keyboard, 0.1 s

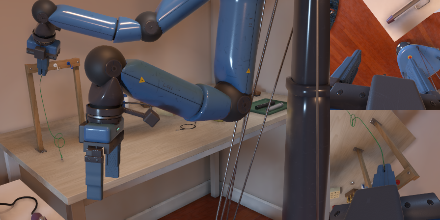R -426 186 1226, -29 86 43, -95 -30 -5, 3. L -133 318 639, -9 99 -6, 15 7 99, 94. Base. Camera 1300, -1 27 96, 100 5 0

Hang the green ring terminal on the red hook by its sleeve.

R> x3
